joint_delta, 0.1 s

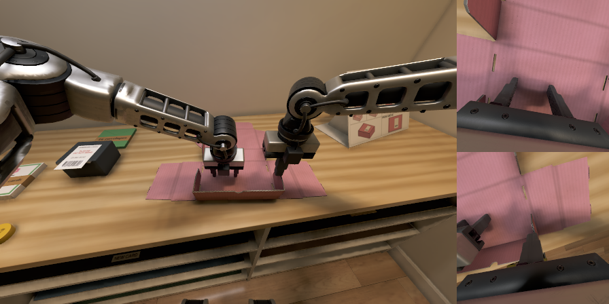R joints 115 38 -115 112 -79 73 70, 413 -140 91, 7 0 -100, -2 -100 -1, 0. L joints 105 11 -119 96 -95 60 86, 470 12 17, 29 -1 -96, -2 -100 0, 60. Torso joints 320. Base. Head 0 40. Camera 123 1 402, 77 0 -64, 0 -100 0

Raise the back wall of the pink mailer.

R481495492479493493484500 L491499496496501495496501 T498 B500500500
